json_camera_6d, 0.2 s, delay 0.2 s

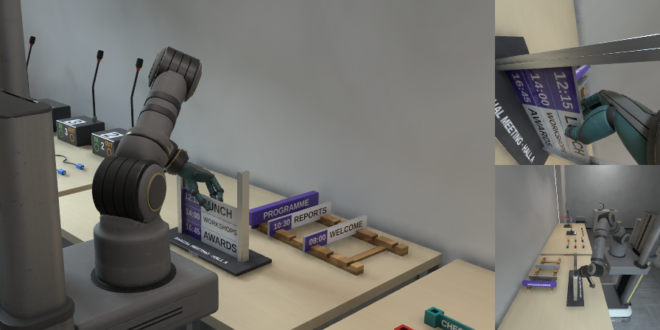R -85 94 1649, 39 90 -19, 75 -19 63, 11, tips 12 27 105, 21 50 105, 6 51 105. Base. Camera 698, 1 -95 -30
{"arm": {"position": [-0.085, 0.094, 1.649], "rotation": [-0.531, 0.393, 0.751, 0.752, -0.190, 0.631], "gripper": 0.011, "thumb": [0.012, 0.027, 0.105], "index": [0.021, 0.050, 0.105], "middle": [0.006, 0.051, 0.105]}, "base": [0.000, 0.000, 0.000]}

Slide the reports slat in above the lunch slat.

{"arm": {"position": [-0.085, 0.078, 1.643], "rotation": [-0.531, 0.393, 0.751, 0.752, -0.190, 0.631], "gripper": 0.018, "thumb": [0.012, 0.025, 0.105], "index": [0.020, 0.054, 0.105], "middle": [0.006, 0.055, 0.105]}, "base": [0.000, 0.000, 0.000]}
